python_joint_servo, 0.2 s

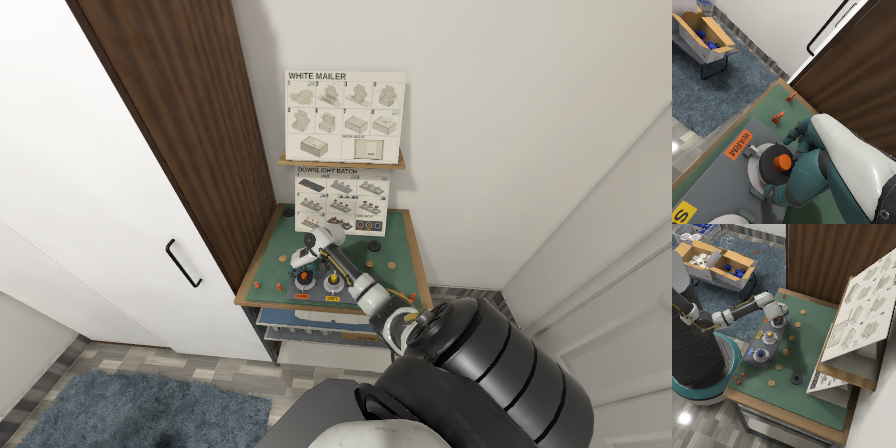R joints 16 23 85 50 -77 -51, 489 -304 56, 0 -1 -100, 67 74 0, 43, tips 15 7 125, 15 86 126, 7 44 74, -10 41 66, -21 39 59. Torso joints 444. Base. Head -43 42. Camera 53 -62 754, 54 -50 -67, -68 -73 0
arm.servo_j([0.280, 0.398, 1.476, 0.873, -1.338, -0.888])
arm.gripper.move(0.043)
arm.move_thumb(0.015, 0.007, 0.125)
arm.move_index(0.015, 0.086, 0.126)
arm.move_middle(0.007, 0.044, 0.074)
arm.move_ring(-0.010, 0.041, 0.066)
arm.move_little(-0.021, 0.039, 0.059)
torso.move(0.444)
base.move(0.000, 0.000, 0.000)
head.move(-0.749, 0.732)

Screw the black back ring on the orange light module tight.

arm.servo_j([0.299, 0.406, 1.450, 0.912, -1.366, -0.946])
arm.gripper.move(0.042)
arm.move_thumb(0.016, 0.007, 0.125)
arm.move_ring(-0.010, 0.041, 0.065)
